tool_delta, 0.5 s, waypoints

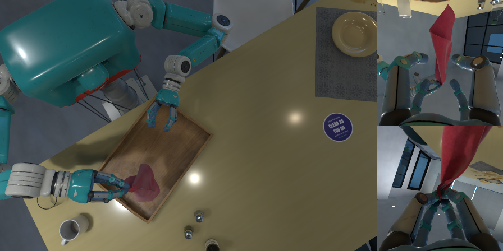R -179 657 -63, 89 43 -12, 29 -35 89, 0, tips 0 -6 124, 8 0 123, 0 8 127, -6 0 124. L -110 831 128, -30 17 -94, 71 70 -10, 55, tips 0 34 123, 34 0 123, 0 -34 123, -34 0 123. Camera 1106, -1 99 15, 100 1 0

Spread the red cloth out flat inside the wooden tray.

R507503489523526525500t500529476i462500464m500455456r539500461 L500500500500500500499t500500500i500500500m500500500r500500500
